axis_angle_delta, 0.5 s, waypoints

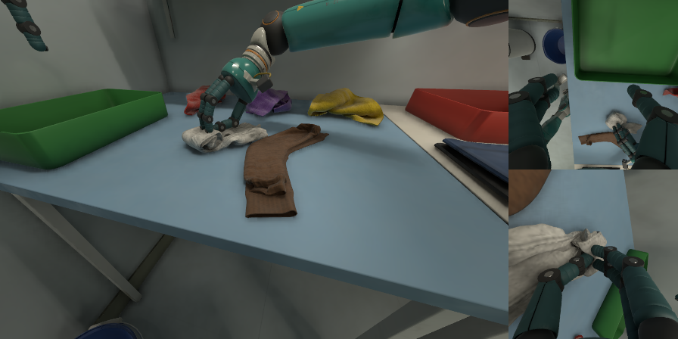R 534 -61 43, -25 71 -66, -22 62 75, 0, tips 0 -9 145, 12 5 147, -12 5 147. L 583 221 186, 1 0 -100, 82 -57 1, 100, tips 0 59 146, 12 -58 147, -12 -58 147. Base. Head -20 35. Camera 182 -30 174, 77 -28 -58, -34 -94 0

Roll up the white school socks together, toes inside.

right position: 0.5 -1.1 -0.9; rotation: 0.80 0.29 -0.53 3.2; gripper: 0.1; thumb: 0.0 0.6 -0.2; index: 0.0 -0.6 -0.2; middle: 0.0 -0.7 -0.3
left position: 0.0 0.0 0.0; gripper: 10.0; thumb: 0.0 0.0 0.0; index: 0.0 0.0 0.0; middle: 0.0 0.0 0.0
base: 0.0 0.0 0.0
